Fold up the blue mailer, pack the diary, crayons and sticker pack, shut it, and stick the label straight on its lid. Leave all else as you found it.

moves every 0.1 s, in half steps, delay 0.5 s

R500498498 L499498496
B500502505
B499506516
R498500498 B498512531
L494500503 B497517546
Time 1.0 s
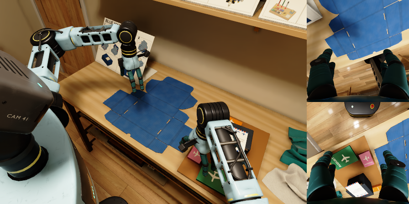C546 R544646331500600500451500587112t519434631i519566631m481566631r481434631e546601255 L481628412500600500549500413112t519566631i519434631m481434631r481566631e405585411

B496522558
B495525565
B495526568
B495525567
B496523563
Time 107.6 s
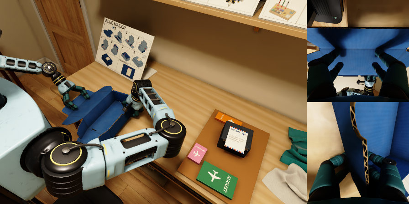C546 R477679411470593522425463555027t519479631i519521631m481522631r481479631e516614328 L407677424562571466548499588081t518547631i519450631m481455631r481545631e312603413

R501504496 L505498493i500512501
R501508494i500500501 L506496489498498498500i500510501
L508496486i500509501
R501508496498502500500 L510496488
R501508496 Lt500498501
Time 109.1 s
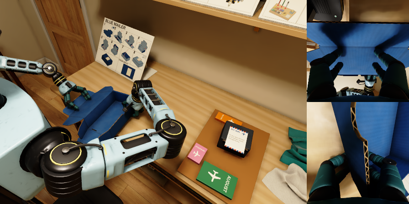C546 R477679411469592523425462555026t518479631i519521631m481522631r481480631e516614327 L409676423562571466548500588071t519545632i519457631m481455631r481545631e312604413

Rt500505499m500496500 L550506471t499503500
Ri500500501r500503500 L548508473
R493514497493502495500t500508498m500496501r500504499 L546508475
R493516497t500510498r500506499 L542508476t499504501
Rt500512497m500496501r500507498 L540508476t499505501i500503501
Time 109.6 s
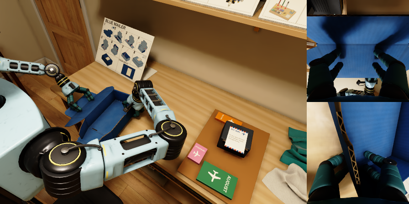C546 R477678411469592524425460554030t519475632i519521631m481520630r481477631e516614326 L415675419561572467547500588073t519544631i519454631m481455631r481545631e314608414

Rt500514497r500508498 L535510479t499506501i500504501
Rt501516496i500500503r500509497 L531510482
Rt501517496m500497502r500510497 Lt498507501
Rt501519495i500500504r500511497
Rt501520494r500512496 Lt497508501i500505501
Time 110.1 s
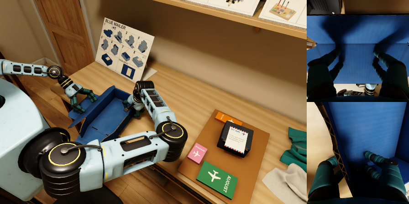C546 R478677411467591526426458553034t518471633i519521629m481520630r481474632e517615325 L420675417561573469546499589073t519543630i519453631m481455631r481545631e316613415

Rt500522494r500513496
R504502501500500500500t500523493r500514496 L504500501500500500500t497509501
Rt500524492m500497501r500514495
Rt501524491i500499503r500514495 L504502501i500505502
Ri500496502
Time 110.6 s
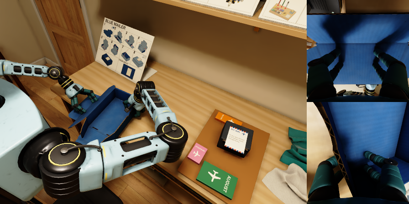C546 R478677411466591526427458553034t519471633i519521630m481520631r481474632e517615324 L420675416561573469546499589073t519543630i519453631m481455631r481545631e316614415

Rm500493499r500510497
Rt500519492i500494501m500492498 L504502497t500501500
Ri500493500m500491497r500509497 L504494497i500505500
Ri500492500r500508497 L502484500t500499500
Ri500491500m500490497r500508498 L500470500500500502500t501498500
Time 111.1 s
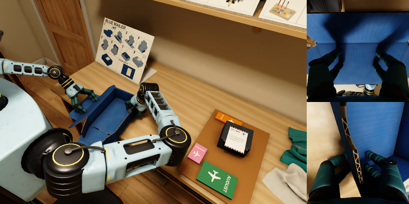C546 R480677411463588528428453551031t519478631i519525632m481524633r481480630e518616322 L421675416560574471545499589079t517549632i519454631m481455631r481545631e316612415

Ri500490499m500490497r500506498 L498460500503500508500t501497500
Rt500515494i500488498m500489497r500504499 L498450498507500515500t501497500
Rt500511496r500501500 L499444496510500521500t500497500i500501500
Rt500509497i500492497r500499500 L501438496513500528500t500498500
Rt500507498i500492497m500495499r500498501 L503434495516500534500i500498500
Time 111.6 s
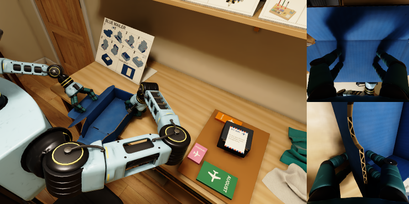C546 R480677411463589528428454551029t519481630i519526633m481524632r481482630e518615323 L420673417560574470546499589078t517550631i519456632m481455631r481545631e316612415

Rt500506499i500492497m500496499r500497501 L507430495519500535500i500497499
Rt500505499i500493497m500497499r500496501 L511428496519500537500i500496499
Rt500504499r500495501 L515424495519500535500
Rt500503499m500498499 L516422497519500535500
Rt500502499i500496498m500499500 L516418499518500531500
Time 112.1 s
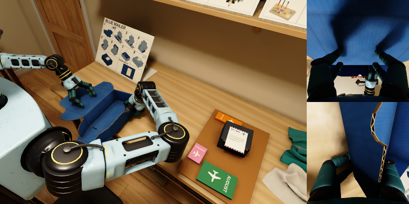C546 R479678411466590526426457552019t519486629i519521633m481518630r481485629e517615324 L419663417549583475546500589071t518546631i519458632m481455631r481545631e317610417

Rt500501499i500497498m500500501 L516416501515500526500
Rt500501500i500498499m500501501 L514414508512500520500e582470536
Rt499500500i500500499 L512412512507500515500e563444531
Rt500499500i500501500m500502500 L509412519504500509500e541428525
Rt500499500i500502500m500502500 L508412523503500506500e524422518
